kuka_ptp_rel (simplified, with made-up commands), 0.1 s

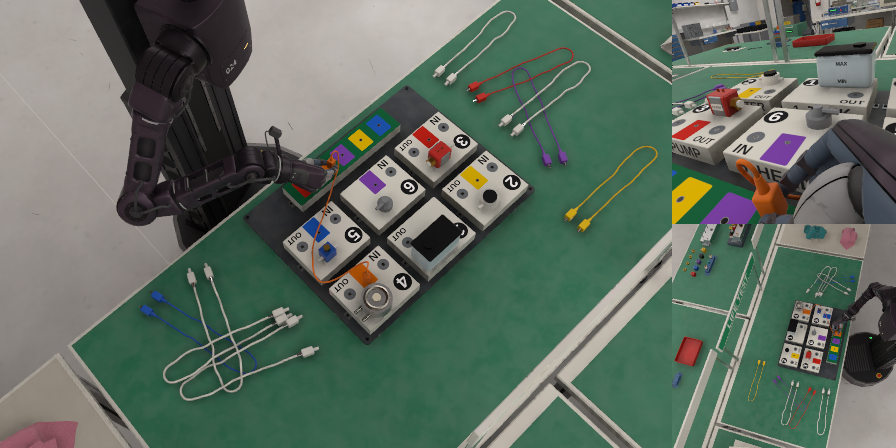R joints -12 39 -21 138 21 -46 74, 368 -63 67, 17 76 -63, 98 -19 4, 5, tips 11 27 104, 13 51 106, 5 38 52, -9 36 47, -19 35 42. Torso joints 671. Base. Camera 836 -773 1486, -24 37 -90, 89 46 -5

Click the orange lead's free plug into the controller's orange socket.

PTP_REL {A1 -1.05, A2 -3.36, A3 0.24, A4 0.68, A5 -4.22, A6 -2.08, A7 0.92}
GRIP(0.0)
